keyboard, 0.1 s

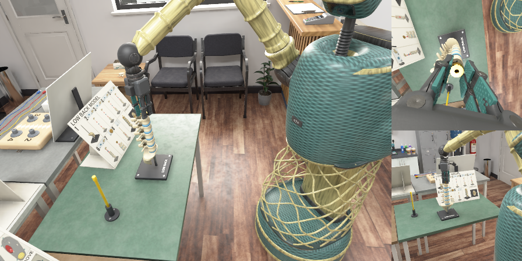R -252 537 865, 1 100 -1, 80 -1 -60, 25. Base. Camera 860, -5 60 80, 100 8 0

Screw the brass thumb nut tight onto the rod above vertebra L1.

> f1 q2 z10
